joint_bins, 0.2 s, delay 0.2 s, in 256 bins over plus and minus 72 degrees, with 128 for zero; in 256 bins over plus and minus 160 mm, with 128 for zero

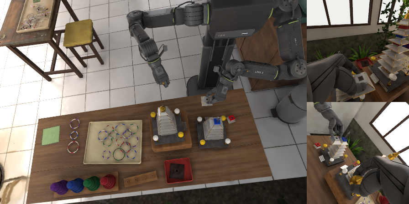R joints 126 107 -110 129 93 -71 -3, 372 -373 1172, 0 0 -100, 89 45 0, 18, tips 13 23 104, 19 53 105, 6 55 105, -9 36 47, -18 35 43. L joints 61 13 -77 113 23 -74 109, 448 -159 1099, 1 -64 -76, -100 -2 0, 12, tips 13 -22 104, 12 -56 105, 6 -38 53, -8 -35 48, -18 -34 43. Torso joints 844. Base. Camera 892 -304 2073, -41 -13 -90, -1 99 -14

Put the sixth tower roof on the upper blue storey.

128 128 128 128 128 128 128 9 128 128 128 128 128 128 128 128 128 128 128 128 128 128 128 137 132 127 119 139 137 122 0 128 128 128 128 128 128 128 128 128 128 128 128 128 128 128 128 128 128 128
